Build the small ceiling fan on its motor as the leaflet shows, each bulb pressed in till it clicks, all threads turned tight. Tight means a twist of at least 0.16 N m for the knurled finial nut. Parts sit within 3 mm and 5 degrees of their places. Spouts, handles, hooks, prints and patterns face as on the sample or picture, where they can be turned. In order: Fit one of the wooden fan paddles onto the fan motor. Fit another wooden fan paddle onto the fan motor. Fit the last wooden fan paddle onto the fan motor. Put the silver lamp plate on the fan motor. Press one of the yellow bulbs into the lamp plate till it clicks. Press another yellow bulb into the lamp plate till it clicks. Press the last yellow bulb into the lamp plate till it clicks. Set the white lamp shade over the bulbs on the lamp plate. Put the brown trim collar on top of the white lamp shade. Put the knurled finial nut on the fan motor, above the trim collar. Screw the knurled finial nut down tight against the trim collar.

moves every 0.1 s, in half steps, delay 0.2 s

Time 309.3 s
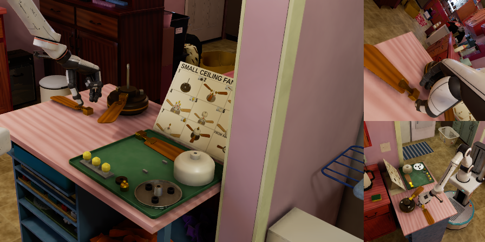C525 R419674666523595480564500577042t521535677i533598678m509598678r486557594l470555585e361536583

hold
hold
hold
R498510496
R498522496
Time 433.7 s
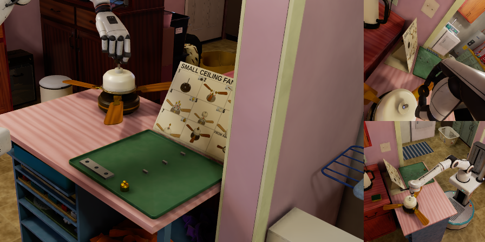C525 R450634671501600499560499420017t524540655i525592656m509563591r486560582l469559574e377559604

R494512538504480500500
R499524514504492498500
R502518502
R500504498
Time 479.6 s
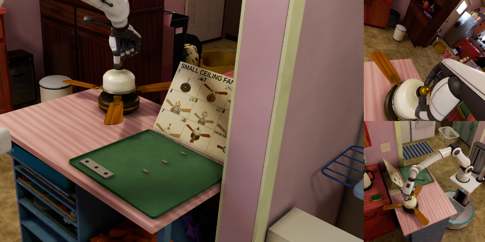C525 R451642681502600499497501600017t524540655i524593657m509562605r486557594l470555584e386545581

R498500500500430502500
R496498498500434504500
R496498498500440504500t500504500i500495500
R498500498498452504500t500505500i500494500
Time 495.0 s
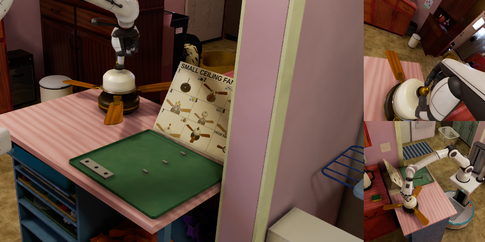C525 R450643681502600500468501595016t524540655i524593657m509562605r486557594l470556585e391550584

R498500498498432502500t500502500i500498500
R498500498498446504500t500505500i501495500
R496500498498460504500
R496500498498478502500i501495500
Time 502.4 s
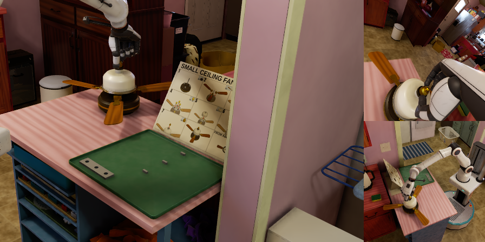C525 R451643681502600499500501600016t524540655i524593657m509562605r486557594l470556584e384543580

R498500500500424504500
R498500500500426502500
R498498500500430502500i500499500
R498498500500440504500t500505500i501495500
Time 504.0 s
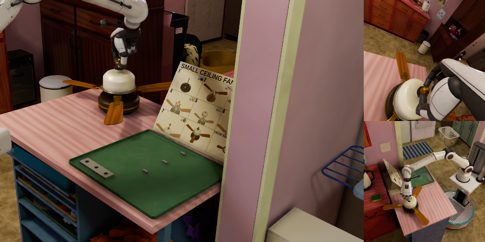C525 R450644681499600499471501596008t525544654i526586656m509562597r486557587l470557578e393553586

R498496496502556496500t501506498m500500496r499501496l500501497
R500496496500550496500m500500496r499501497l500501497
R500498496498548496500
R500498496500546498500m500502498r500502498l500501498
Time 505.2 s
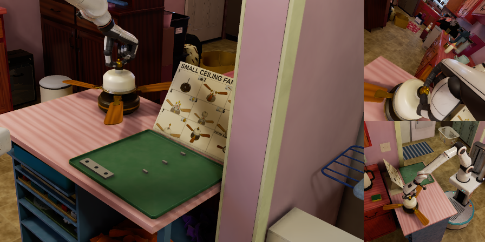C525 R450643681500600501573500568009t523545654i525586656m509564589r485561579l469559572e373537578

R498498496498544498500
R499498494498546498500
R499500494500560500500
R496500496500578500500
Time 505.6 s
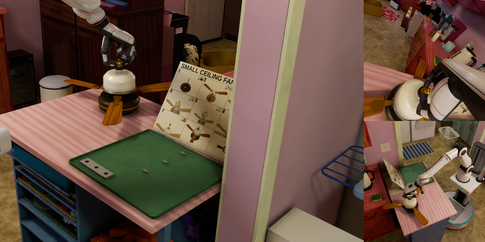C525 R450643681500600500591499542009t523545654i525587657m509564589r485561579l469559572e370537581

R496500496498586500500
R496502496496588500500
R494502495496584502500
R492502495498580502500
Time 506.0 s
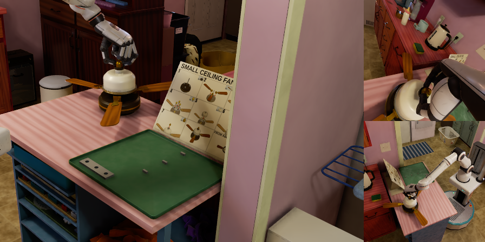C525 R451643680501600502599499486008t524546654i525586656m509564589r485561579l469559572e370543590

R494504495498574502500i500496499
R494504497498568502500t501504499
R492504499500556504500i500498500
R492504497500540504500t500500501i500500501m500500501l500500501
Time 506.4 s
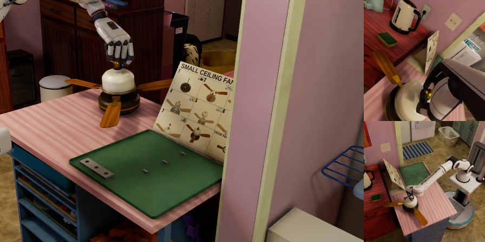C525 R451643680502600500570499429002t525549653i526582655m509564589r485561579l469559572e376563608

R492504495500522502500t499500501i500499501m500500503r500499502l501499502
Ri500503501m500499505r500499504l501499504
Ri500500501m500499506r500498505l501498504
R492506499500500504500m500499506r500499505l501498505
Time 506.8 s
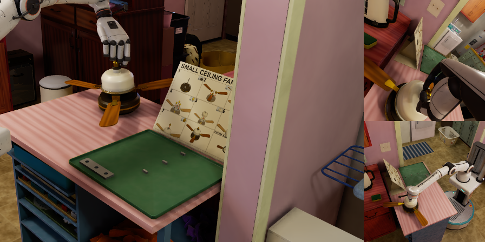C525 R450643680502600500555499416001t525550654i526580655m509563592r485560582l469558574e379572612

Rm500499505r500499504l501499504
Rm500500504r500499504l501499504
Rm500500503
R494504499t499499501i499502502m500500503r500499502l501500502
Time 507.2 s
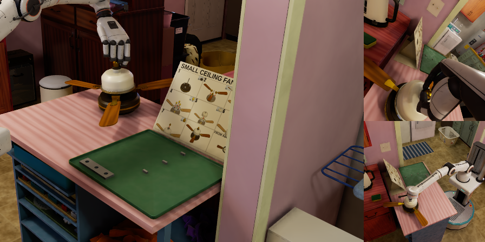C525 R450643680502600500555499416000t525550654i526580655m509562598r486559587l469557579e380573612

Rt500497501i499505502m500499505r500500503l501500502
R496504500i499507501r500500503l500500503
R498504500t500499500i499505501m499500504r500500503
R500506502t500496500i499506500m499501504r500500502l500500502
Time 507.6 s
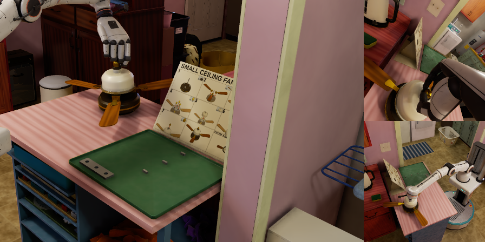C525 R450642680501600500555499416004t525547655i526585657m509561602r486558591l470556582e380574613

R498502502t499497499i499503499r500499502
R498500502t499497499i499503499
Ri499502500
Rt500498500i499502500
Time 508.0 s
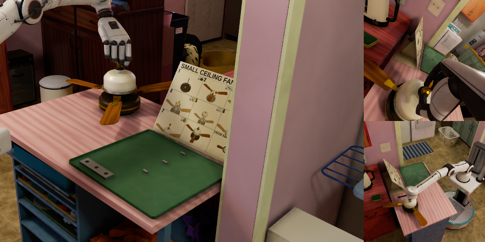C525 R451643681501600500555499416012t524543654i525591656m509562606r486557594l469556584e380576614

Rt500497501i499503500
R496498496t500496501
R497498494t500497500i500501500
R495498493
R494498495
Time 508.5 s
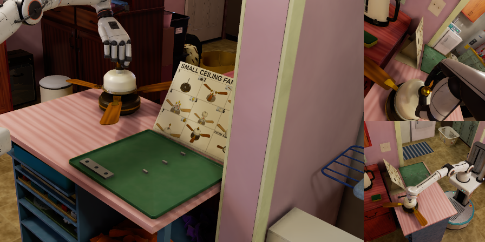C525 R450643681501600500555500416017t524540655i524595657m509562606r486557594l469556584e380575613

R496498496
hold
hold
hold
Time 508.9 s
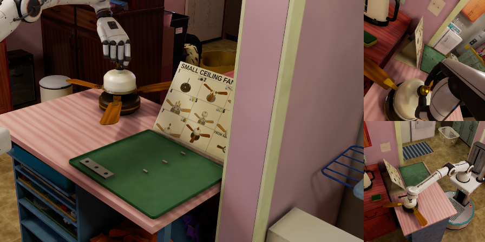C525 R450643680501600500555500416018t524539654i524595657m509562606r486557594l469556584e380573613

Rt500501500i500499500
hold
R498498498500498500500
R498498498500496500500
R501498494500486500500
R503498492500470500500
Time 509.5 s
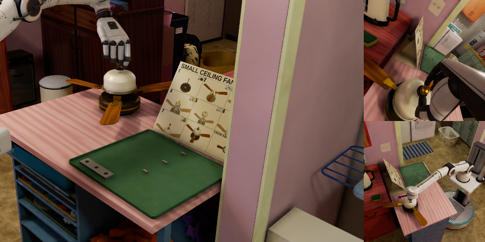C525 R450643680501600500556500417017t524540654i524594657m508562606r486557594l469556584e380573613

R503496492500452500500
R500496496502440498500
R500496496502432498500
R500496496502424500500
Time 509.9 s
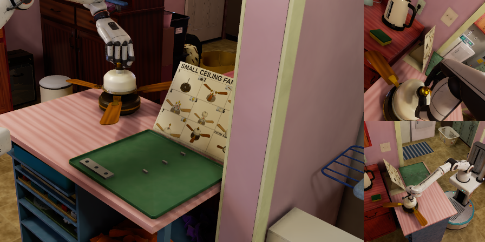C525 R451643680500600500580499440017t524540654i524594657m508562606r486557594l469556584e375558604

R500496498502418500500
R500496498502416498500
R500496498502414498500
R502496498502422500500
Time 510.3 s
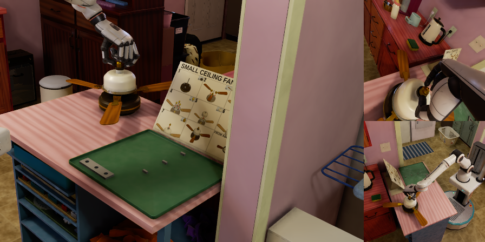C525 R451643680500600499600500497017t524540654i524594657m508562606r486557594l469556584e371543590

R502496498504436500500
R500498498504446500500
R500498498502452500500
R502496498502454500500
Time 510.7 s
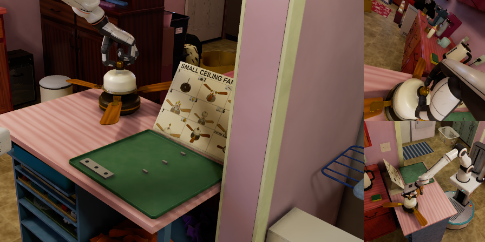C525 R451643680500600499589500546017t524540654i524594657m508562606r486557594l469556584e371537581

R502496498504458500500
R502498498502462500500
R500498498502464500500
R500498500502464502500
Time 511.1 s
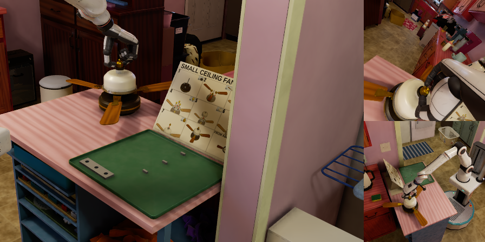C525 R451643680501600499569500572017t524540654i524594657m508562606r486557594l469556584e373537578

R502498498502464502500t500501500i500498500
R502498500502464500500t500504500i500495500
R500498500502466500500
R498498500502476502500t500504500i501495500
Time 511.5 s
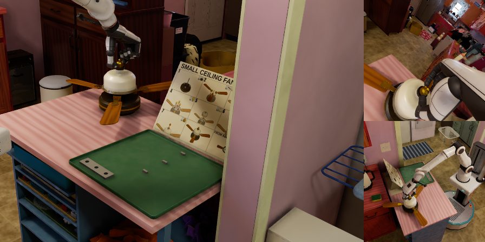C525 R451643680501600499547500588015t524541654i524592657m509562605r486557594l469556584e376538577

Ri501495500
Rt500497500i500499499
Rt500499499i500498498m500500499r500500499l501500499
R500500498t500502498i500496497m500500496r500500496l501500497
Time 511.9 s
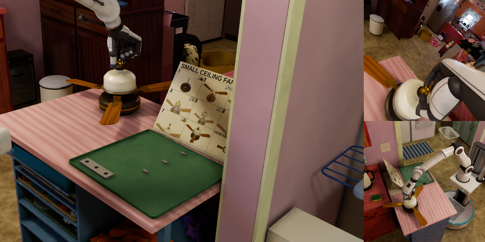C525 R451643680501600500537500593011t524543655i525589657m509562605r486557594l469556584e378538577

Rt501505498i501495498m500500495l501501496
Rt500505499i501495498m500500495r500500496
R498502498500508500500t501510497i502490496m500500495r500500496l501501496
R496510500500516500500t501515494i502485493m500500496r500500496
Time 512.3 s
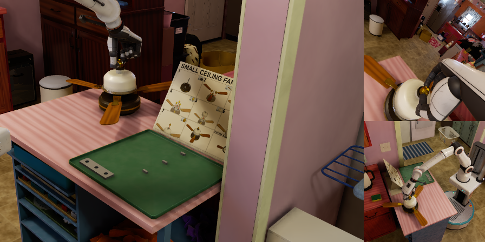C525 R451644680500600500538500593009t525544653i525587656m509562600r486557590l470557581e378539578

R496510498500524500500t502515494m500500496r500501496l500501497
R496510498500530500500t503517494i503484493m500500496r500501496l500501497
R496508498498534500500m500500496r500501496l500501497
R496508498498536500500m500500496r500501496l500501497
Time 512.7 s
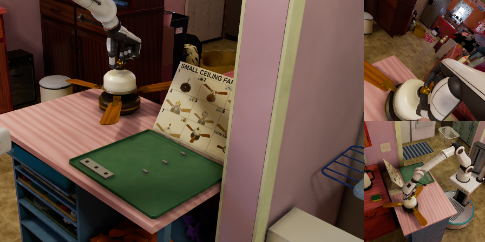C525 R451644680500600501553499585008t523545653i525586655m509562595r486557585l470558577e376538578

R498508496498536500500m500501496l500501497
R496508496498536498500r499502498
R498508496498528498500
Rm500501499r499502499
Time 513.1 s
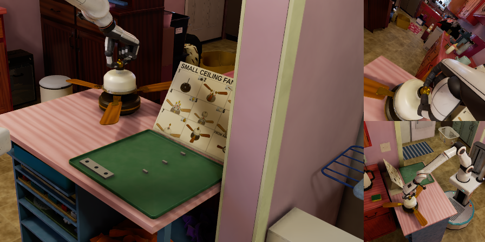C525 R451644680500600501573499568008t521545653i526586655m509563590r486558581l469559573e373537578

hold
Rt507517494r500502499
hold
R498510498498514502500
R498510498498532502500
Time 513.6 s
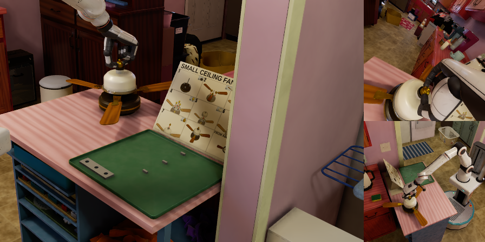C525 R451644680501600501577499564008t521545653i526586655m509564589r486561580l469559573e372537579

R496512498498546500500t508517493
R498512498498550500500
R498510498498542500500
R498510498498524500500
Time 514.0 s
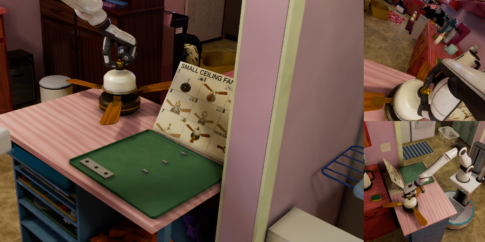C525 R451644680501600501588499548008t520545653i526586655m509564589r486561580l469559573e371537581

hold
hold
R498510498498524502500t509518493i502485494
R498510498498546502500
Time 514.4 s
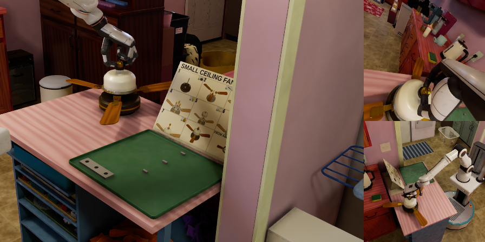C525 R451644681502600502595498531008t521545653i526585655m509564589r486561580l469559573e370539584

R498510498498552502500
R498510496498550502500
R499510494498532504500
hold
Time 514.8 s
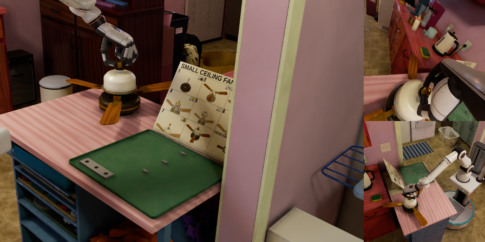C525 R451644681502600502600498506009t522544654i527585655m509564589r486561580l469559572e370542588

R499512492498504502500
hold
R499510492t507514494i501489495
R497506490498498502500t502505499i500496499
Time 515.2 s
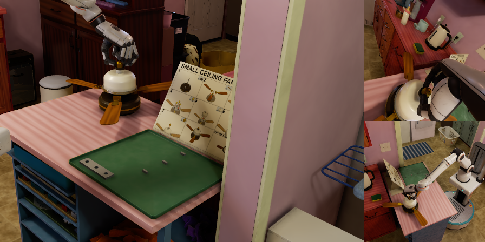C525 R451644681501600501600499493009t522544654i527585655m509564589r486561580l469559572e371544592

R495502487498492502500t500499500i500501500
R497498488500490500500t500498500
R497496490500488500500t499497500i500502500
R499494494500490500500t499497500i500502500
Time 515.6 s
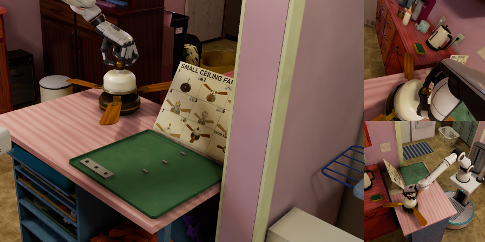C525 R451644681501600500600499498010t523544654i527586655m509564589r486561580l469559572e370543590

R498494496t499496500i499505500m500499503r500499502l500499502
R498494498500498500500t501497500i498506500m500499508r500500505l500500504
Rm500497510r500499506l500499505
R500496498t502500501i499502501m500499510r500499504l502496505
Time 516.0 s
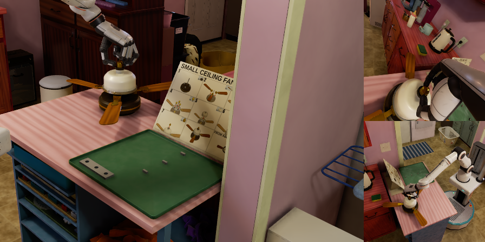C525 R451643680501600500600499503016t522540654i526591656m509563591r486560581l469559574e370542588

Rm500500508r500496506l501497506
Rr500498507l500500504
Rm500501503r500499506l500501504
Rm500500502r500500504l501500503
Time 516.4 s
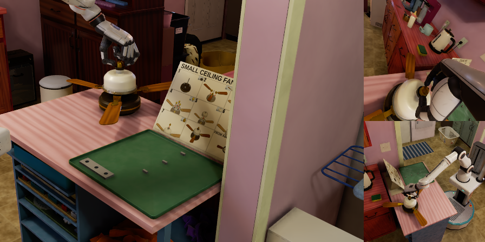C525 R451643680501600500600499504018t523539655i525594656m509561602r486559587l470555580e370541588

R500500498502498500500t501501500i500499500
hold
R498498498500498500500
R498496498500496500500
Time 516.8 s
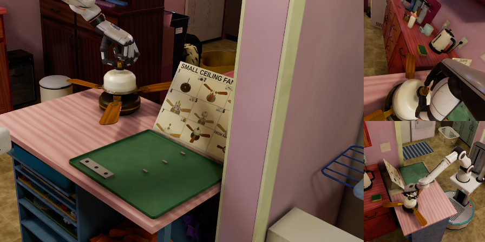C525 R451643680501600500600499504017t524539655i525594657m509562605r486557594l470556584e370541588

R500498498500486500500
R500500498500472500500
R500502498500452500500
R500500498500438502500
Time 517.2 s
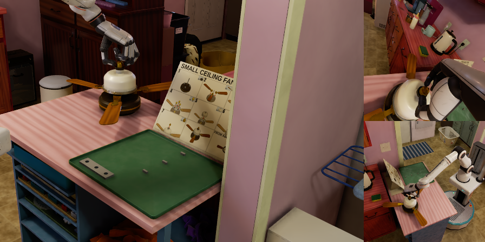C525 R451643680501600500599499513016t524540655i525594657m509562606r486557594l470556584e370540586

R502498498502440502500
R502496498502450500500
R500496498502458500500
R500498498502462500500
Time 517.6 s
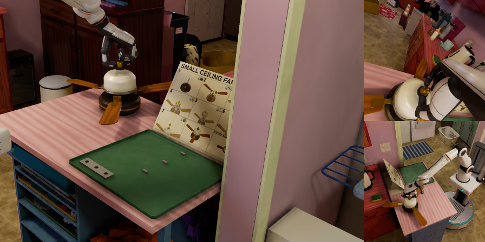C525 R451643680500600499585500552016t524540655i525594657m509562606r486557594l470556584e371537580

R502498498502462500500
R500498498502462502500
R500498498502464502500
R500498498502464502500
